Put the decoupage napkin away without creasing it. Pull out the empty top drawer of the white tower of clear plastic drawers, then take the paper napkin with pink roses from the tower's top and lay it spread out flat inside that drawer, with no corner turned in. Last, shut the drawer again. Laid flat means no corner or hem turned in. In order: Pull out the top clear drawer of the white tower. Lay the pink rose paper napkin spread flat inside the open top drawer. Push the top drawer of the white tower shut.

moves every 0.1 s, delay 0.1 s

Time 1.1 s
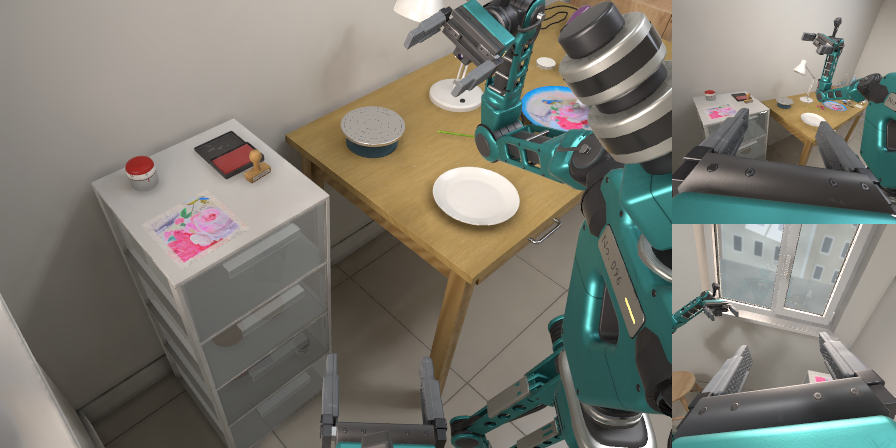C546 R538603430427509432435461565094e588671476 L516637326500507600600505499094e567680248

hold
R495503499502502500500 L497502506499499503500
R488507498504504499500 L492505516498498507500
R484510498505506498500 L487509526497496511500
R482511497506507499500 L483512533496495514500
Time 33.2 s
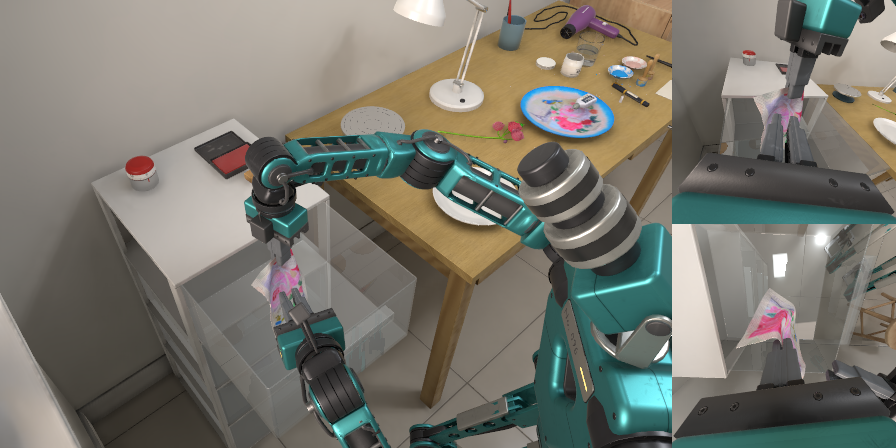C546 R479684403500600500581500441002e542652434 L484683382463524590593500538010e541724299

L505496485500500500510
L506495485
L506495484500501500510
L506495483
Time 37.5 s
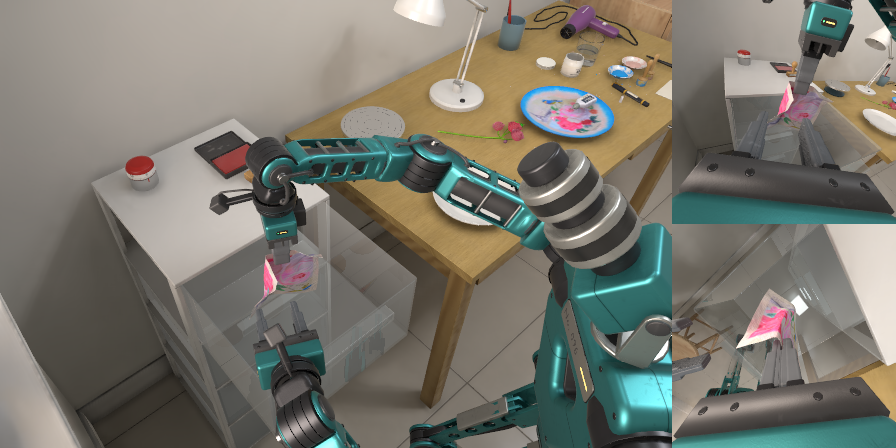C546 R479684403499600500473500596002e541654434 L479683375473524593596499527044e539721296

L497503512
L494506525
L493507528
L494506524e497495512
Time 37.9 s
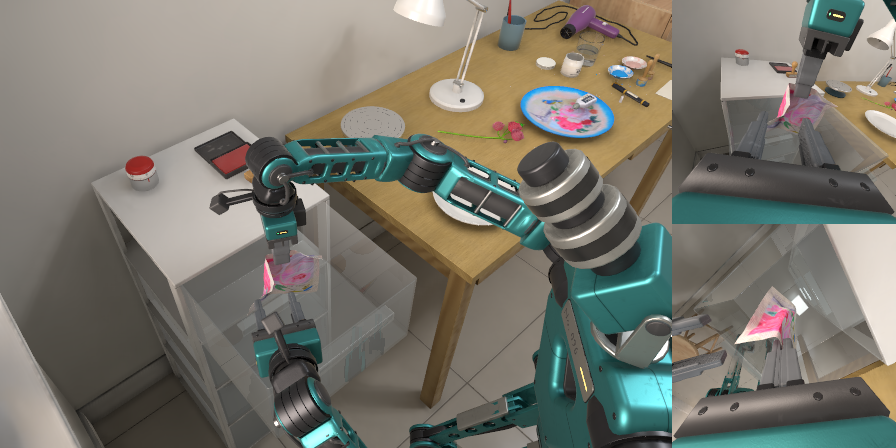C546 R479684403499600500473500596002e541654434 L477685384474524593596499527044e538720302

L495505521
L495504519500500500497
L495504517
L495504515500500500494
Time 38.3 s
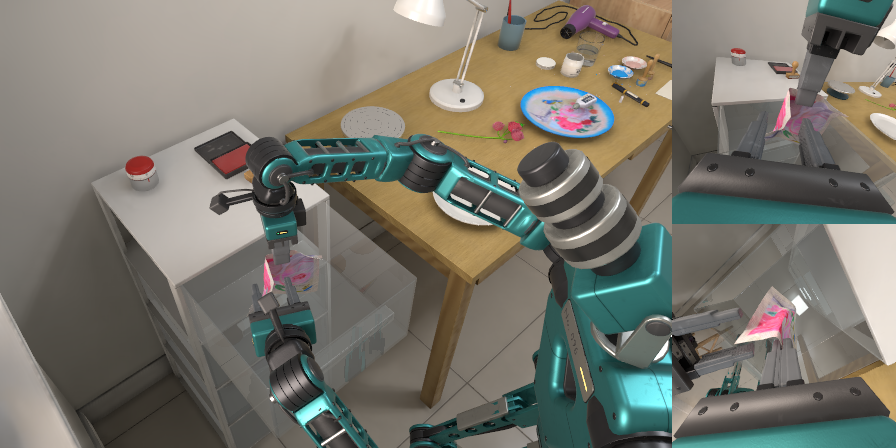C546 R479684403499600500473500596002e541654434 L475687393474524593596499527044e537718307

L497503512
L498502509
hold
L499500501
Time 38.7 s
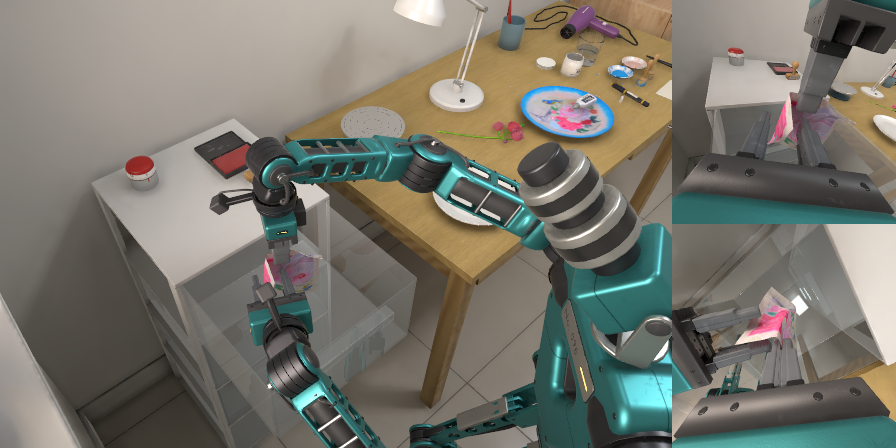C546 R479684403499600500473500596002e541654434 L474688397474524593596499527038e537717309

L499500499500499500484
hold
L500500500
hold
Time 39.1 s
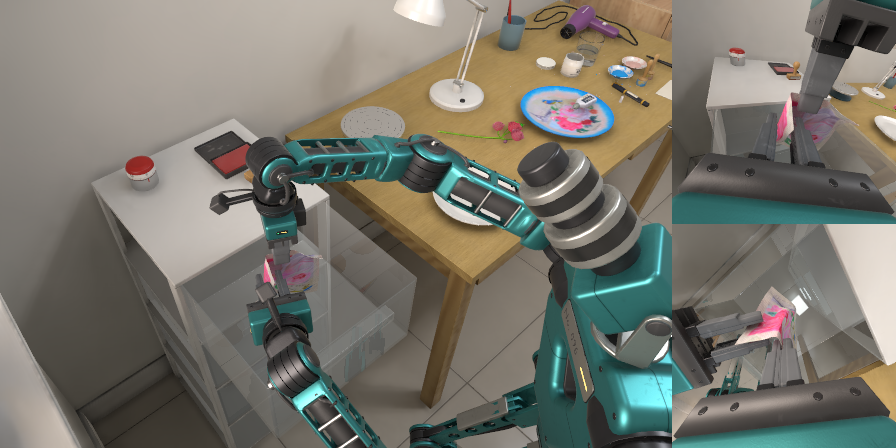C546 R479684403499600500473500596002e541654434 L474688397473524593596499528022e537717309

L500500500500500500487
hold
hold
hold
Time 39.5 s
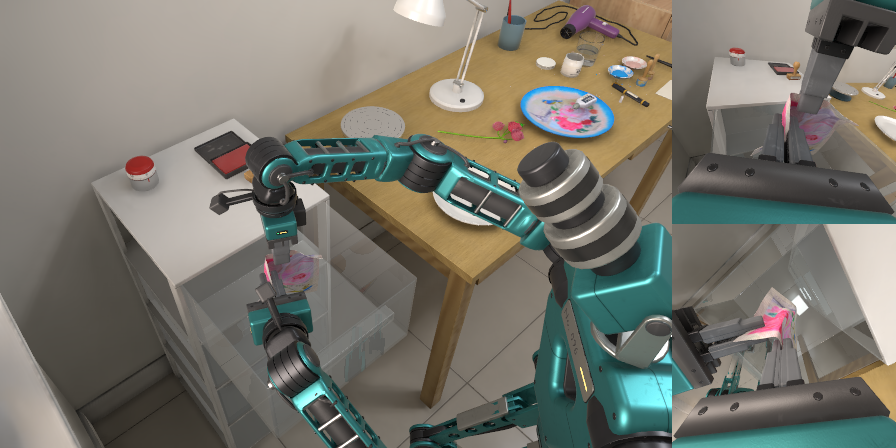C546 R479684403499600500473500596002e541654434 L474688397473524593596499528009e537717309

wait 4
R500500500500497500500 L500500500500501500500
R500500500500494500500 L501500499
R500500500500490500500 L501500498500501500500
R500500500500486500500 L501500497500501500500
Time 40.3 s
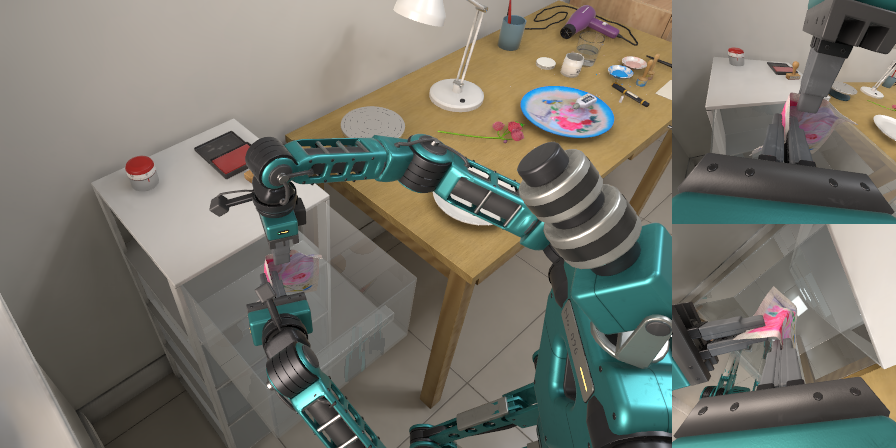C546 R479684403499600500465500593002e541654434 L474688396474524594596500527009e537717309

R500500500501481500500 L502500496500502500500
R500500500501476500500 L503500495500503500500
R500500500500473500500e502494500 L504500495500503500500
R500500500500471499500 L505500496500503500500
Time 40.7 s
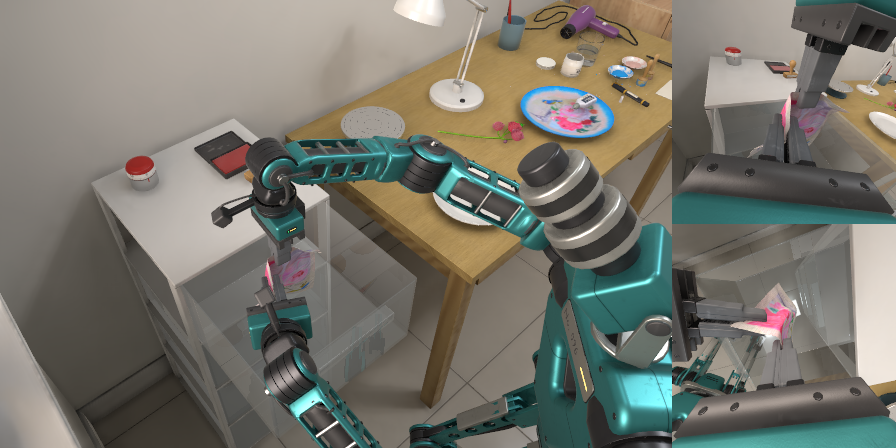C546 R479684403500600501435499576002e541653434 L475688394478524594597499523009e537717308

R500499501500471500500 L505500496500503500500
R500500500500471500500 L505500496500503500500
R500500500500471500500 L506500497500503500500
R500500499500471500500 L506500498500503500500
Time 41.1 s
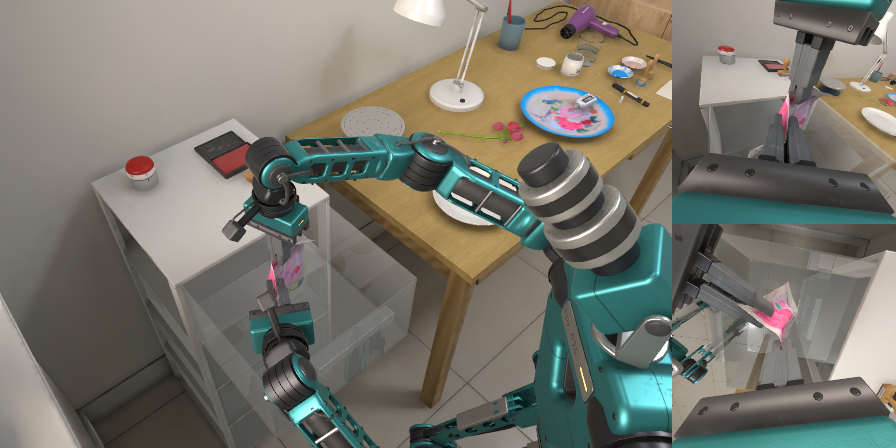C546 R479683404500600500408499540002e542653434 L478688393482524595598500519009e537718306

R500501500500470500500 L506500499500503500500
R500501501500470500500 L506499500500503500500
R500500500500471500500 L506500500500503500500
R500499500500471500500 L506500501500503500500
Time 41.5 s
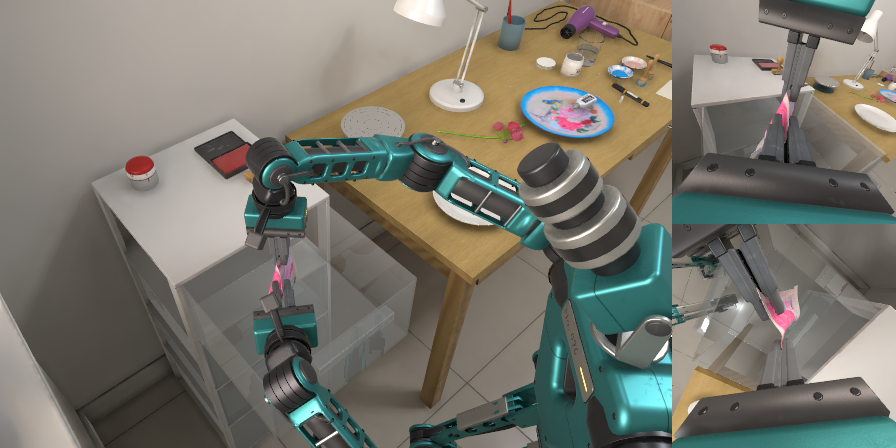C546 R479684404499600500400499496002e541654434 L481688392486524596599500514009e537718306

R500500500500471500500 L506500502500503500500
R500500500500471499500 L506500503500503500500
R500500500500471499500 L505500503500503500500
R500500500500470500500 L505500503500503500500
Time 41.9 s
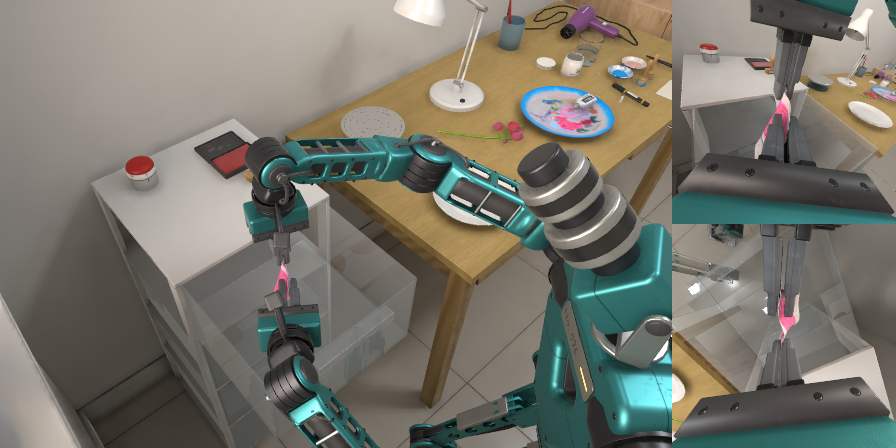C546 R479684403500600500412500453002e541654434 L483688393491524597600500510009e537718307

R500500500500470500500 L504500505500503500500
R500500500500471500500 L504500505500503500500
R500500500500472500500 L503500505500503500500
R500500500500474500500 L503500505500503500500
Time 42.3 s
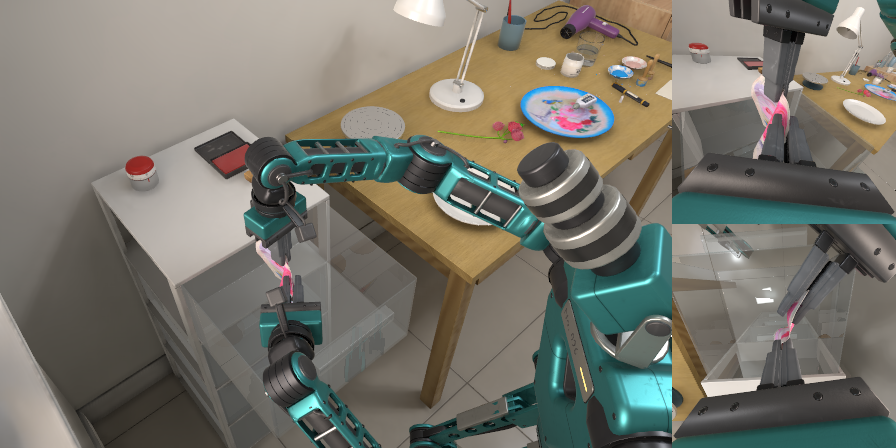C546 R479684404500600500441500419002e541654434 L485688395495524597600500505009e537717308

R500500500500479500500e501496500 L502500505500502500500
R500500500500483500500 L501500503500502500500
R500499500500488500500e502495500 L500500502
R500500500500493500500
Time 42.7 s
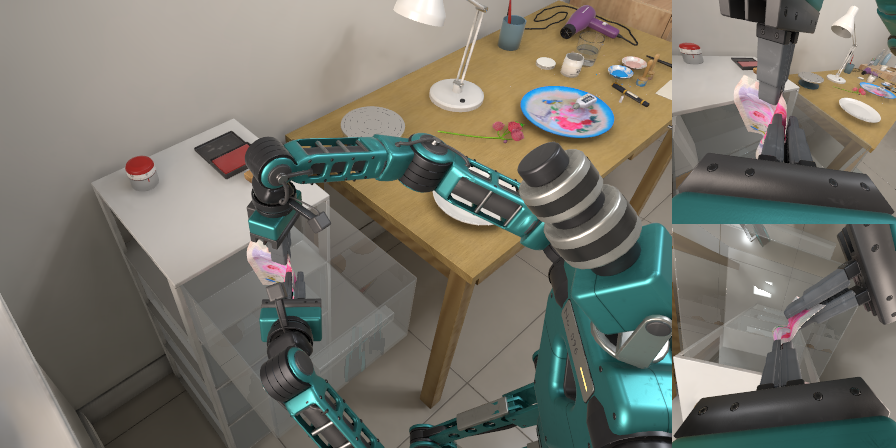C546 R479684404500600500465500406002e542653434 L485688397498524597600500502009e536716309

L500500501
hold
hold
hold
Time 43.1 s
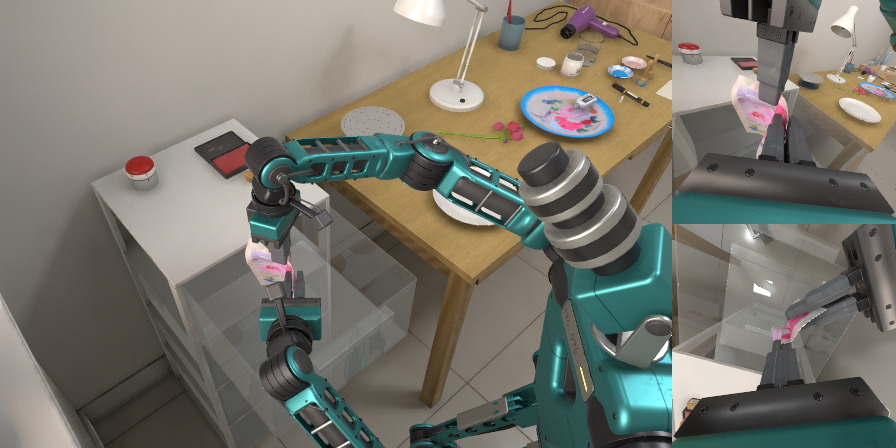C546 R479684403500600500467500406002e542652434 L485688397498524597600500502009e536716310

hold
L500499497
L500498493
L500498489
L500497486
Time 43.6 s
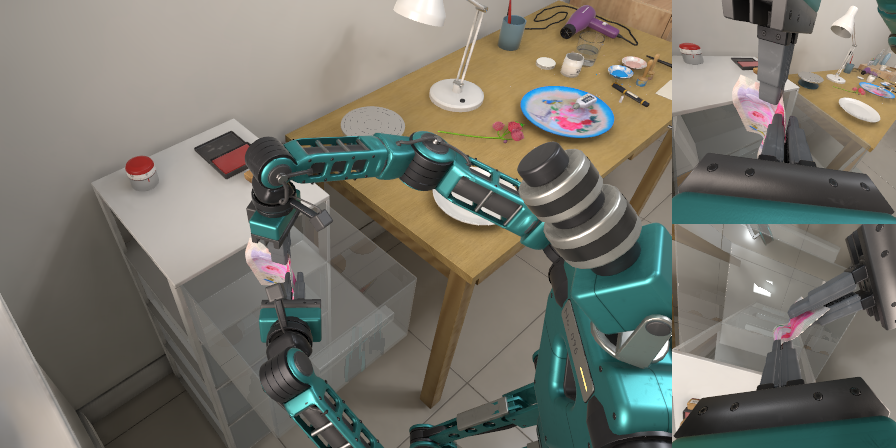C546 R479684404500600500467500406002e542652434 L485687395498524597600500502009e536717308

L501496483
L501495481
L500495480
L500495480
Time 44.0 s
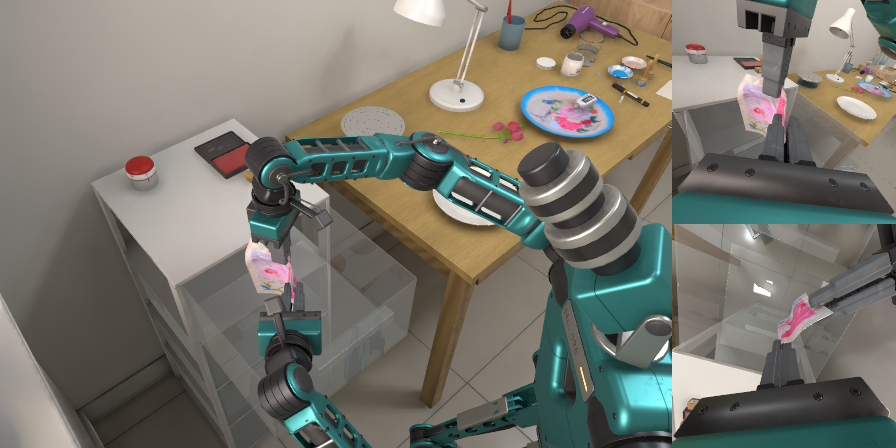C546 R479684404500600500467500406002e542652434 L485685387498524597600500502009e536717303

L501495480
L501495480
L500496484
L500498488
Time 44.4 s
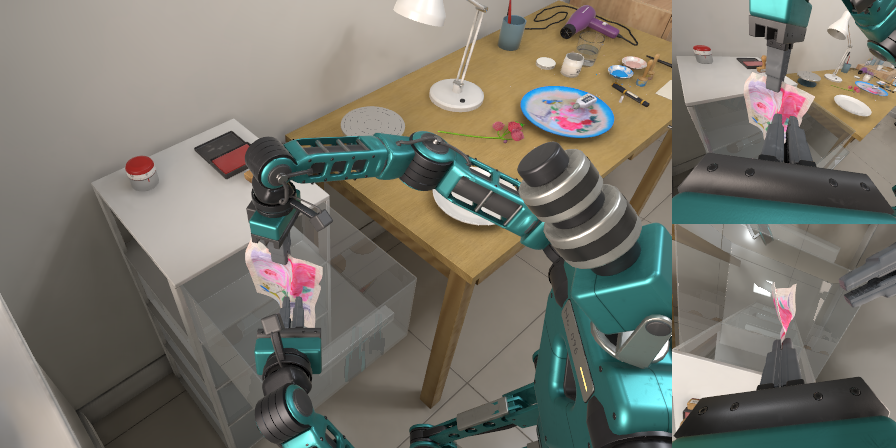C546 R479684404500600500467500406002e542652434 L486683378498524597600500502009e536718298

L500499494
hold
hold
hold
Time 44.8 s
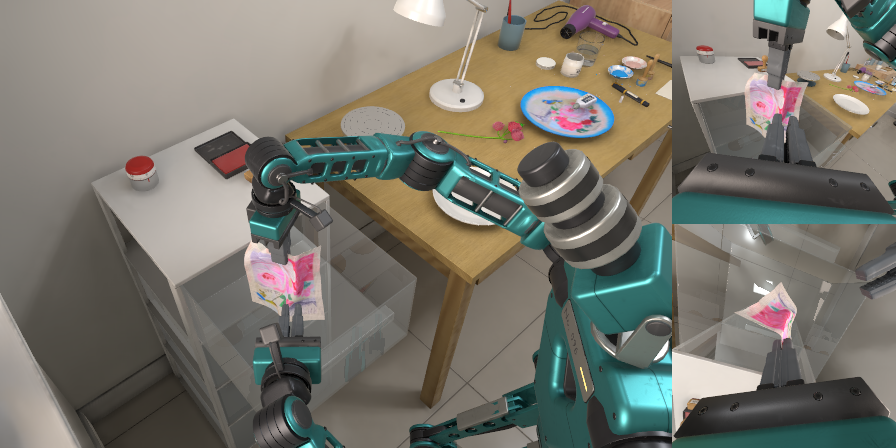C546 R479684404500600500467500406002e542652434 L486683376498524597600500502009e536718297

hold
hold
hold
hold
hold
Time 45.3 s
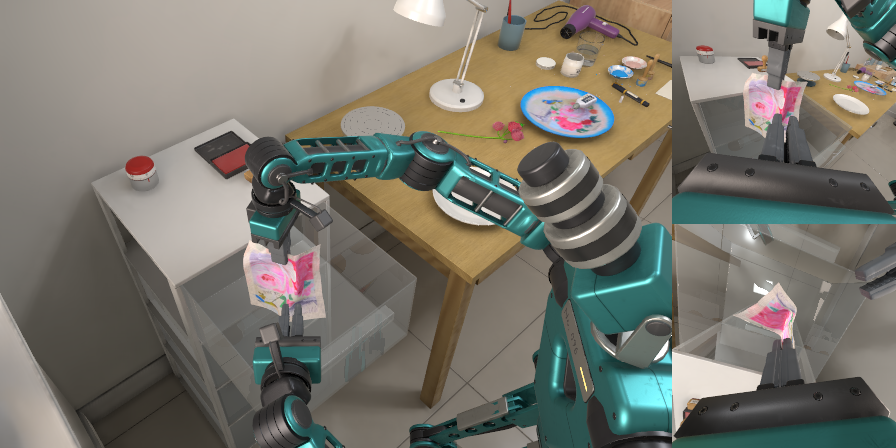C546 R479684403500600500467500406002e542652434 L486683376498524597600500502009e536718297

hold
hold
hold
hold
R500500500500504500500 L500500500500500500506
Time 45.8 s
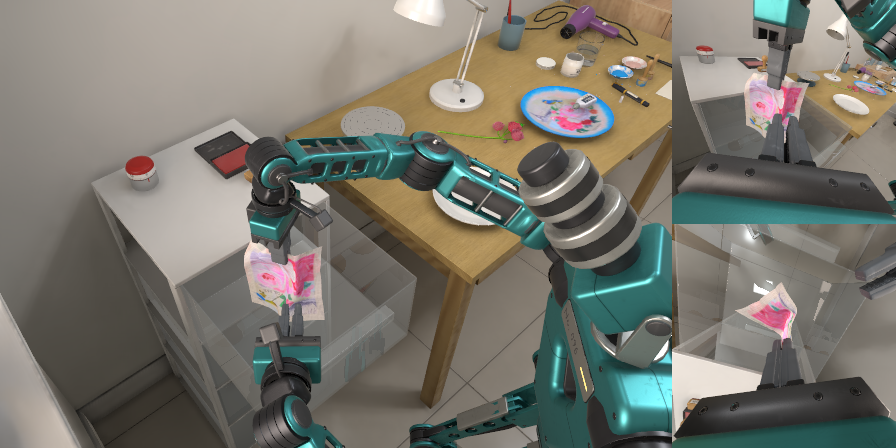C546 R479684403500600500467500406002e542652434 L486683376498524597600500502009e536718297

R500500500500509500500 L499500500500499500512
R500500500500517500500 L498500500500498500500
R500500500500525500500 L497501500500496500513
R500500500500534500500 L496501500500495500500
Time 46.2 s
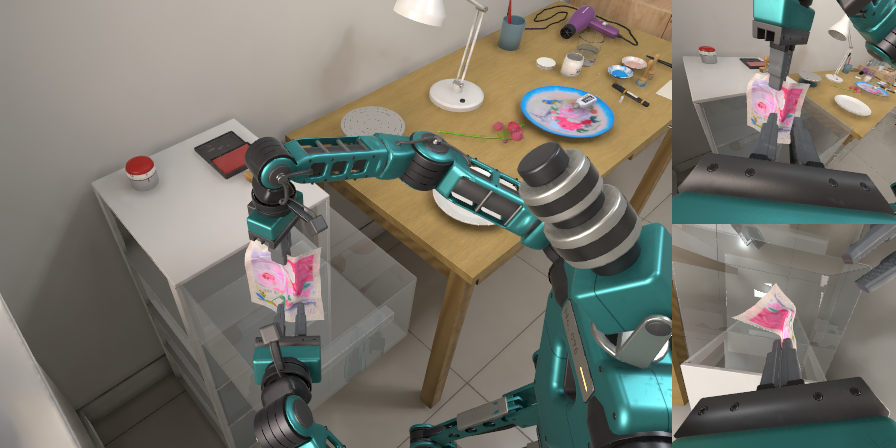C546 R479684404500600500444500417002e542652434 L485683376495524597600500505027e537718297

R500500500500540500500 L496501500500495500506
R500500500500543500500 L496501500500494500500
R500500500500545500500e502495500 L496501500500494500505
R500500500500545501500 L495501500500494500500
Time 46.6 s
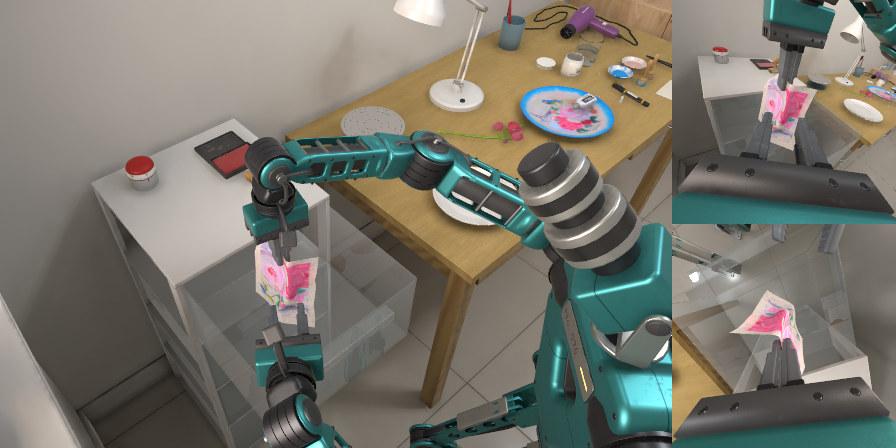C546 R479684404500600500405500468002e542651434 L483683376486524596599500514038e538720297

R500500500500545501500 L495501500500494500500
R500500500500545500500 L496501501500494500500
R500499500500543500500 L496502501500494500500
R500500500500537500500 L496501500500495500500
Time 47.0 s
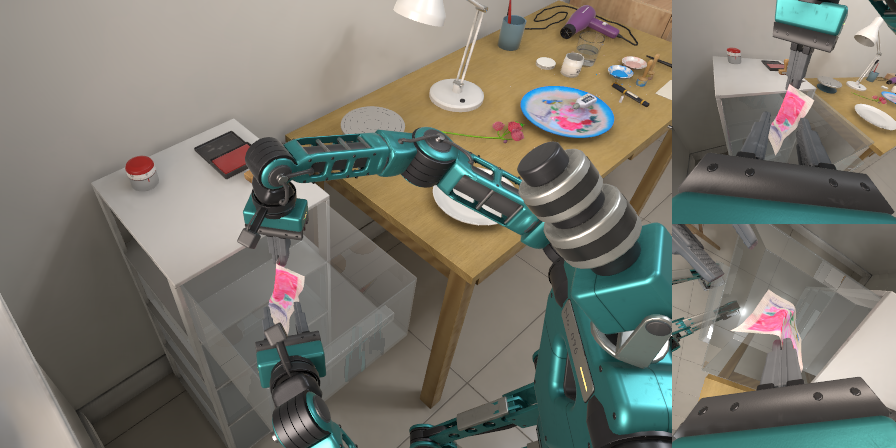C546 R479684403500600501406500535002e543650434 L481684377478524594597500523038e539721296

R500500500500530500500 L497501500500496500500
R500500500500520500500 L498501500
R500500500500512500500 L499500501500499500500
R500500500500506500500 L498501506
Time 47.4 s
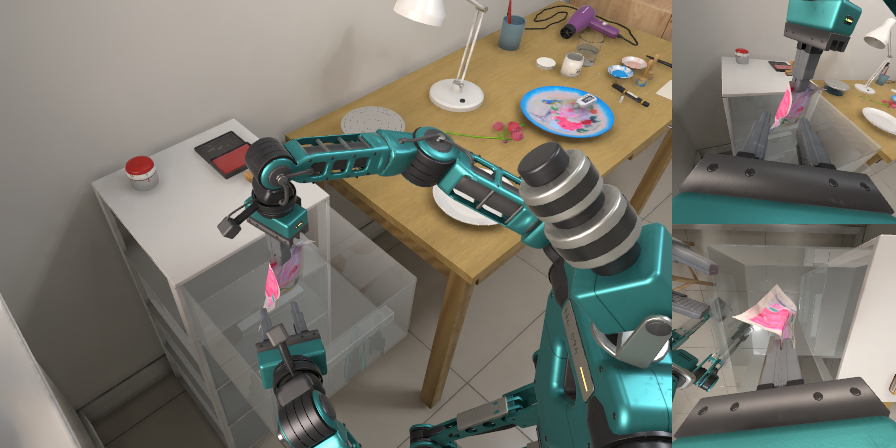C546 R479684403500600500423500563002e543650434 L480684377474524593596500527038e539722296

L497503512
L495505517
L494506522
L493506524
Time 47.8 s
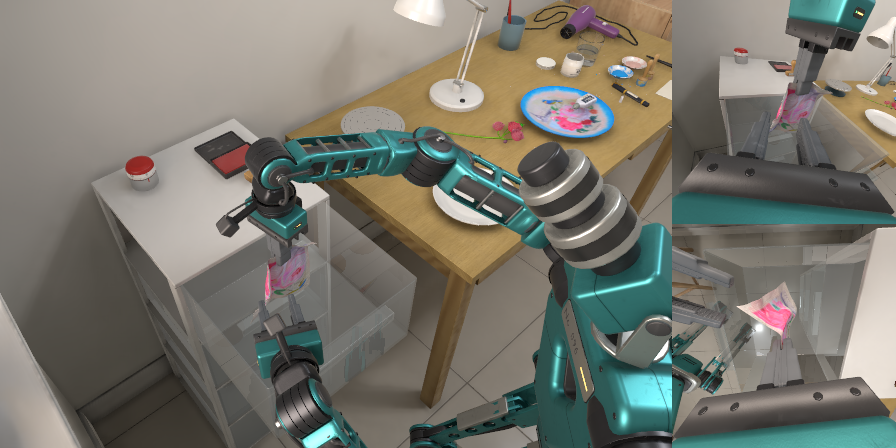C546 R479684403500600501424500564002e543650434 L478686384474524593596500527038e539721301

L493506524500499500492
L493505522
L495504518500500500471
L497503511
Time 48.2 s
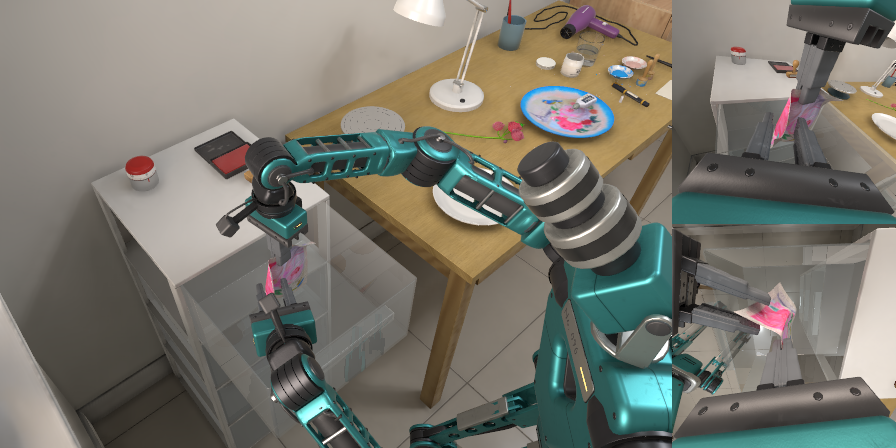C546 R479684403500600501423500564002e543650434 L475688394474524593596499527022e538719308

L498502506
hold
hold
hold
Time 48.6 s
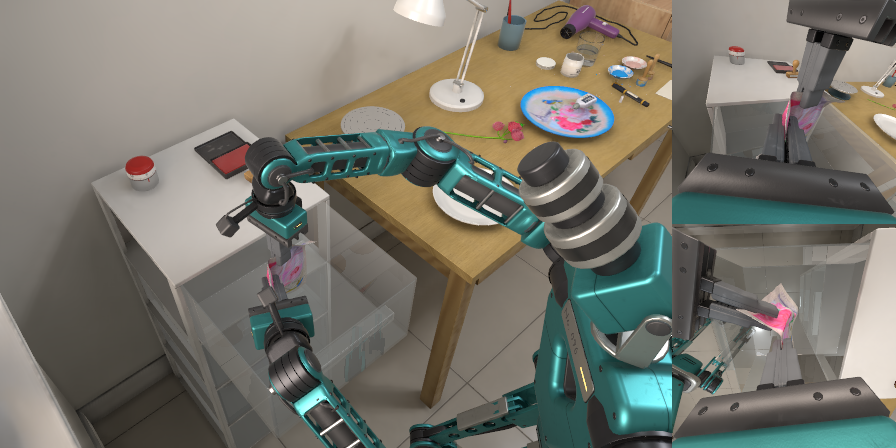C546 R479684403500600500423500564002e543650434 L475689395474524593596500527008e538718309

hold
hold
hold
R500500500500498500500
R500500500500494500500 L501500499500501500500
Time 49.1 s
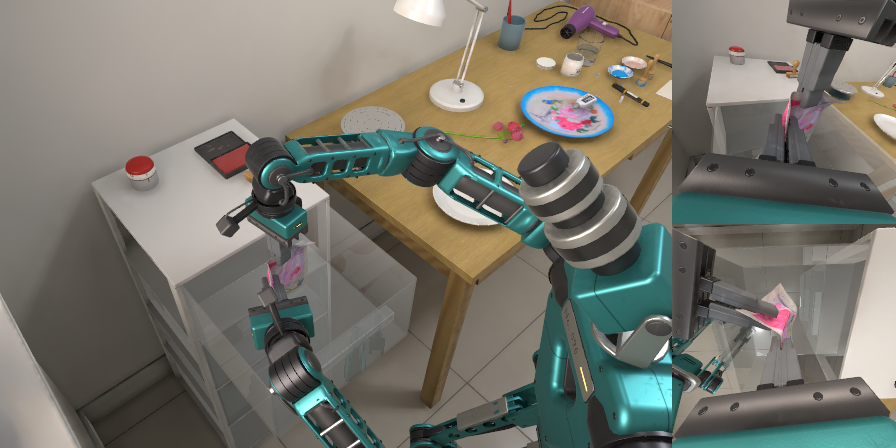C546 R479684403500600500423500564002e543650434 L475689395473524593596500527008e538719309

R500500500500487500500 L503500499
R500500500500481500500 L504500498500502500500
R500500500500475500500 L505500499500503500500
R500500500500470500500 L506500499500504500500
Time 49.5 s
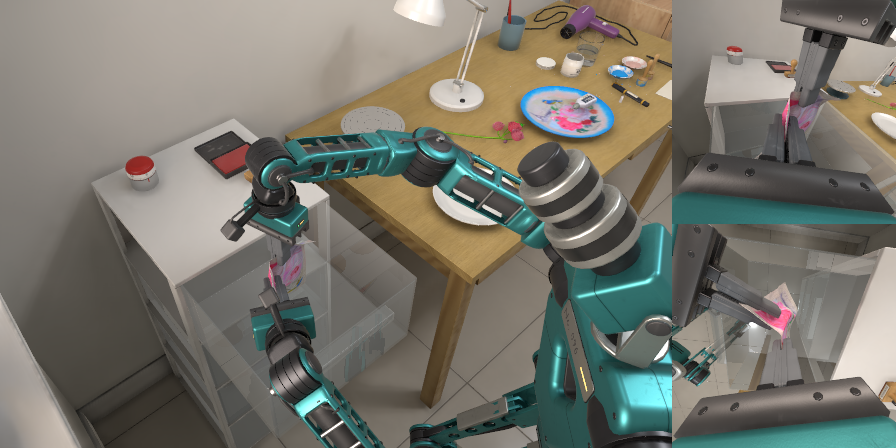C546 R479684403500600500410500544002e542650434 L476689395476524594597500525008e538719308

R500500500500468500500 L508500499500504500500
R500500500500467500500 L508500499500504500500
R500500500500467500500 L508500500500504500500
R500501500500467500500 L508500501500504500500
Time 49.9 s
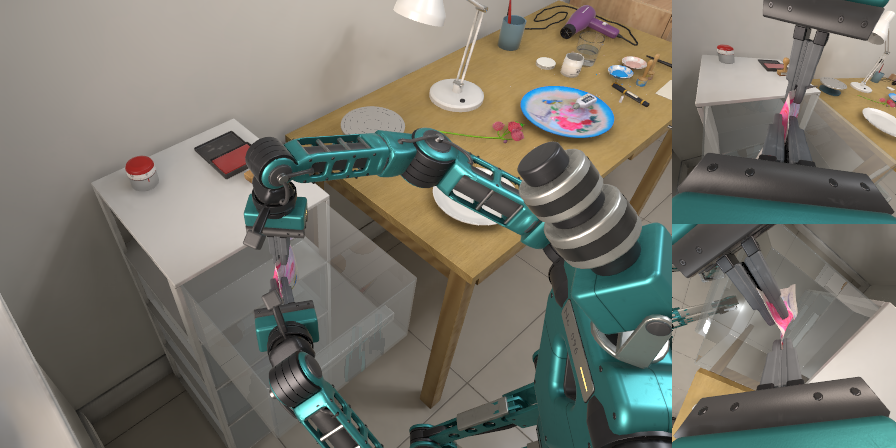C546 R479683403499600500400499496002e542651434 L479689394482524595598500519008e538719308

R500501500500467500500 L508500502500504500500
R500500500500467499500 L508500503500504500500
R500499500500467499500 L508500504500504500500
R500500500500467500500 L507500505500504500500
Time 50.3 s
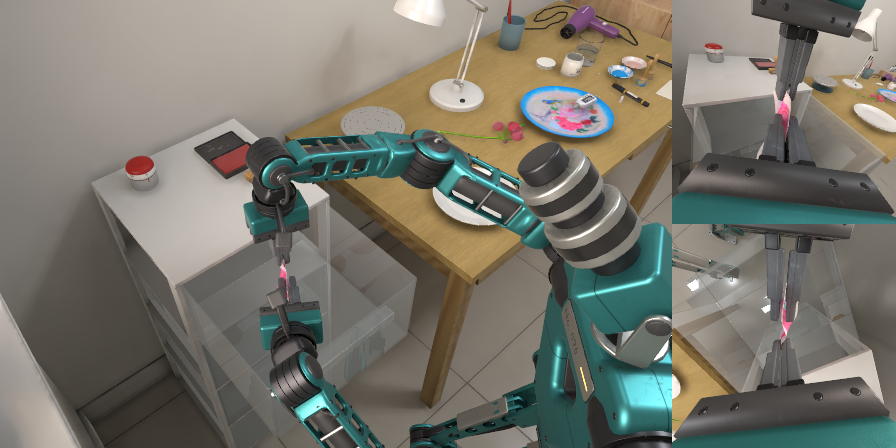C546 R479684403500600500414500448002e542652434 L483689395487524596599500513008e538719308

R500500500500466500500 L506499506500504500500
R500500500500466500500 L505499507500504500500
R500500500500467500500 L504500507500504500500
R500500500500469500500 L504501507500504500500
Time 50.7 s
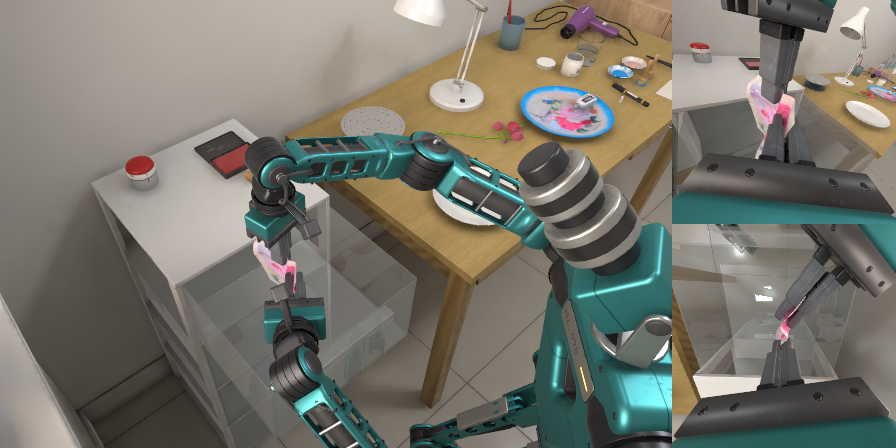C546 R479684403500600500451500413002e542652434 L485689398493524597600500507008e538718310

R500500500500473500500 L503500506500503500500
R500500500500478500500 L501500505500502500500
R500500500500485500500 L500500504500502500500
R500500500500491500500
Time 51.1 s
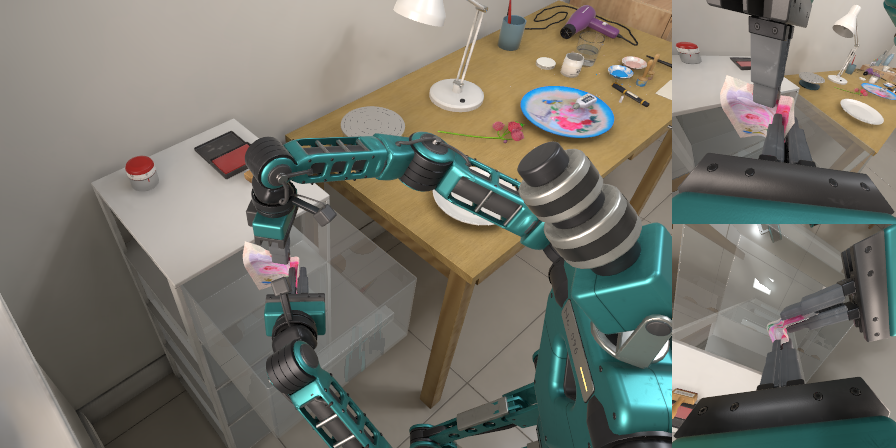C546 R479684404500600500487500401002e541653434 L486689401498524597600500503008e537717312

L500499498
R500500500500499500500 L500498494
L500498489e498500490
L500497484
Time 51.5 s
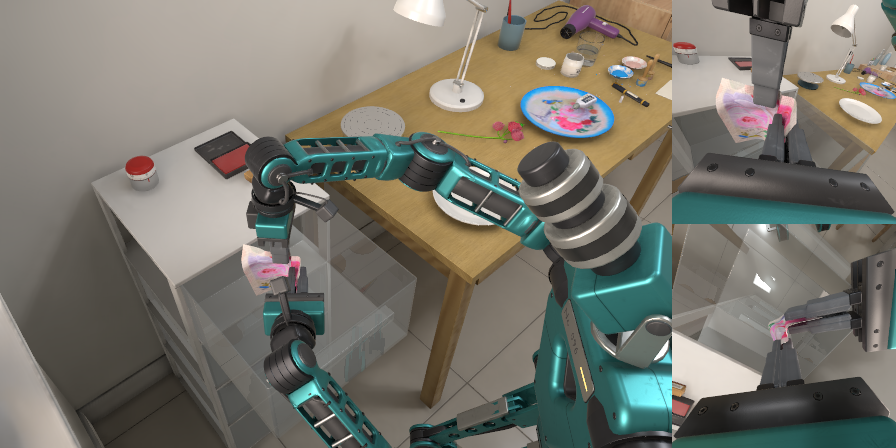C546 R479684404500600500493500400002e541653434 L486688399498524597600500502008e537717310

L501495481
L501495479
L500494477
L500494475
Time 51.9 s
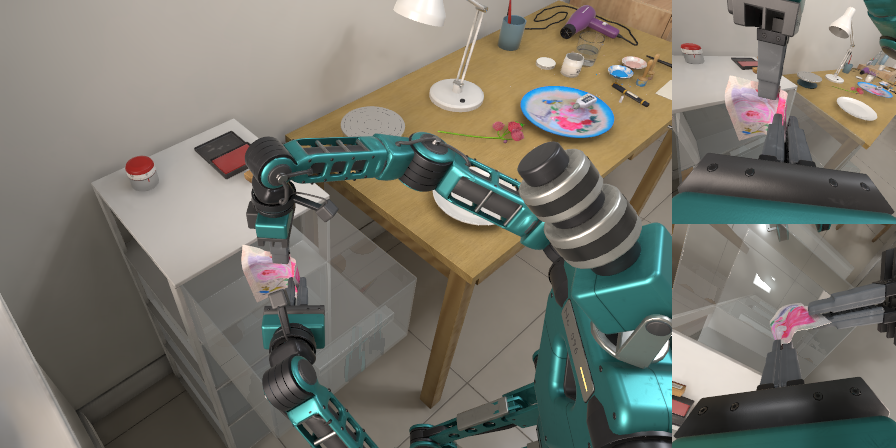C546 R479684404500600500492500400002e541653434 L487686390498524597600500502008e537718304

L501494476
L500495477
L500495480
L500496484
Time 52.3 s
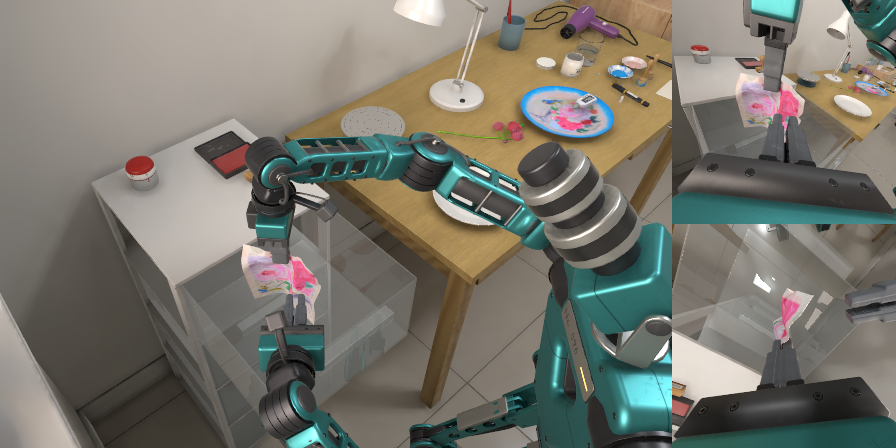C546 R479684404500600500492500400002e541653434 L487684380498524597600500502008e537718298

L500498492
hold
hold
hold
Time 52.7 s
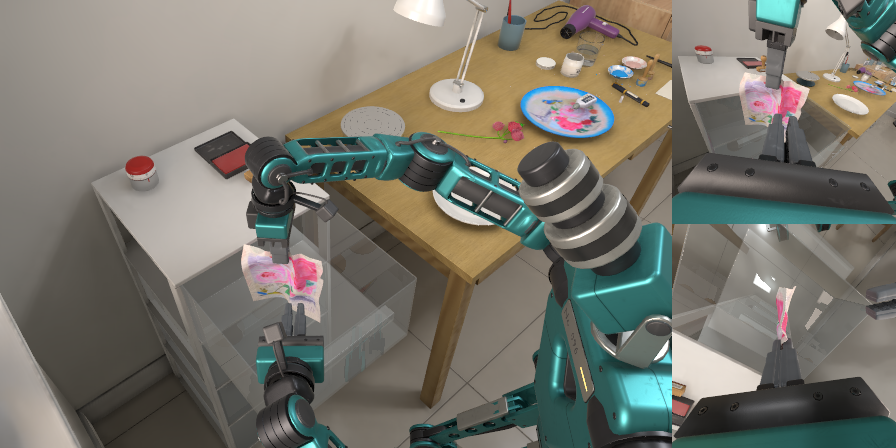C546 R479684404500600500492500400002e541653434 L487683377498524597600500502008e537718297

hold
hold
hold
R499500500500503500500 L504502498498500504500
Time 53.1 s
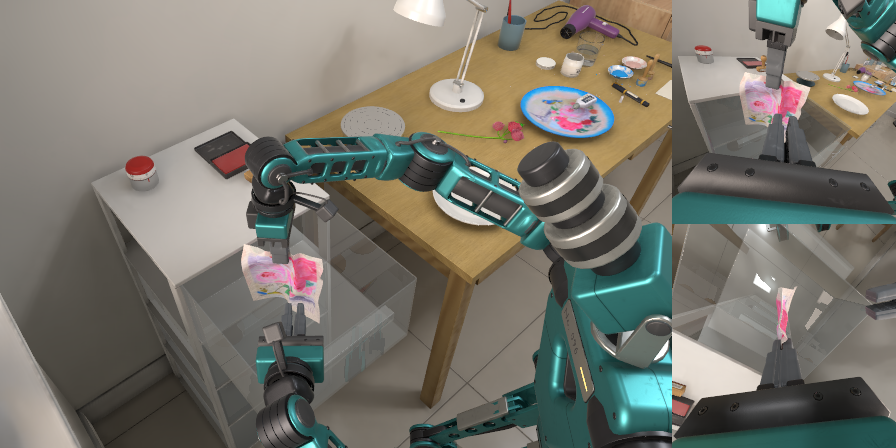C546 R479684404500600500492500400002e541653434 L487683377498524597600500502008e537718297

R498501500500508500500 L507504496497499509500
R497501500499512501500 L510507495496498513500
R496502501499515501500 L512508495495497515500
R496503502499516500500 L512508494494497517500
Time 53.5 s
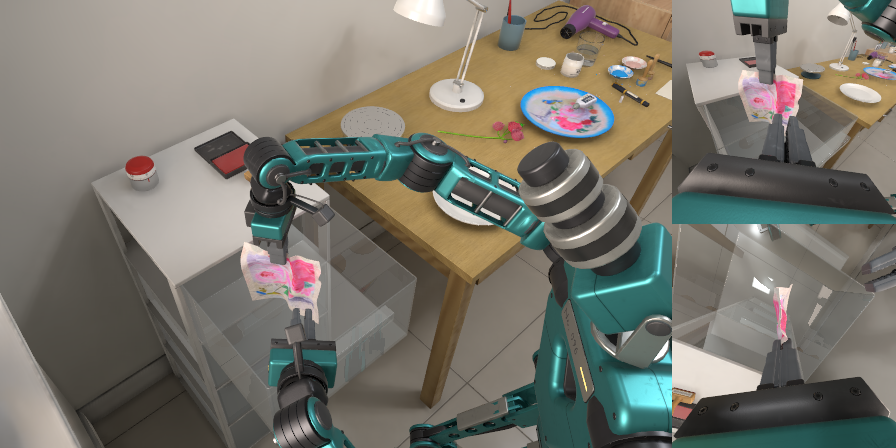C546 R478684404499600499475499403002e541653434 L491686375490529595598518504008e539722293

R495504501499517500500 L512507493494498517500
R494504501498518501500 L512508493494498517500
R494505502498517501500 L512507493494497517500
R494505503498517501500 L512507493494497517500
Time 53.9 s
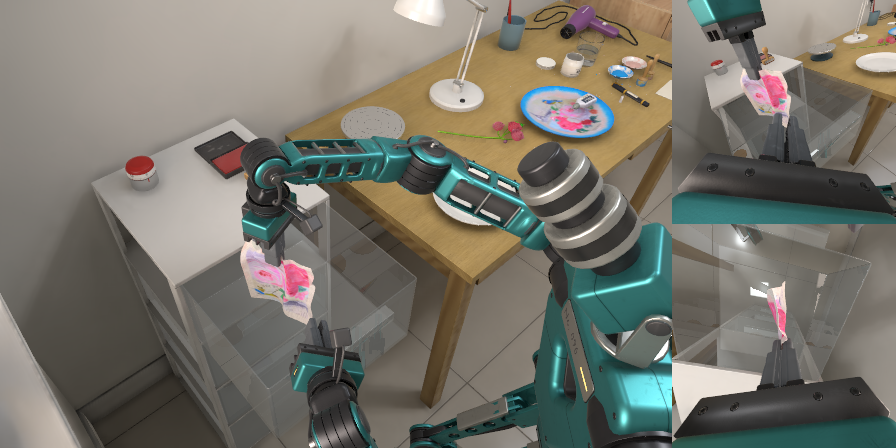C546 R475686404498600497451496413002e541654433 L496689371478533592590544506008e543725286

R494506503499518501500 L512508493494498517500
R493507502499517501500 L512507494494498517500
R493507502499517502500 L511506494494497517500
R493508503499517502500 L512507493494497517500
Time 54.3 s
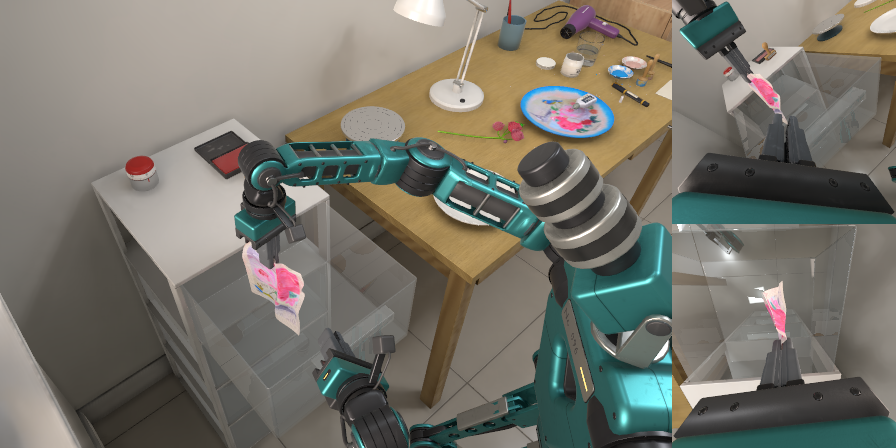C546 R472689405495600496429494429002e540656434 L502692368465534587574567504008e548729280

R492509503498517502500e500501502 L512507493494498517500
R491510504498518502500 L510510495494498516500
R491511504498518502500 L509513498494497516503
R491514504499517502500 L507516501494497517503
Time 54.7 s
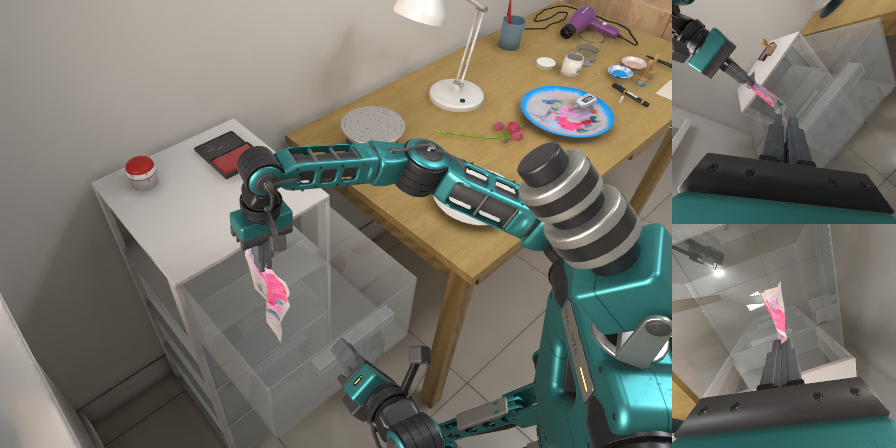C546 R469693407491600495413490451002e540657435 L506696366453531582555584499010e554733275

R490516505499517503500 L505520504494498517497
R490517505499516503500 L504523506494498517500
R490517505499515503500 L503524507494497517489
R490516506499514503500 L502523506495497516500
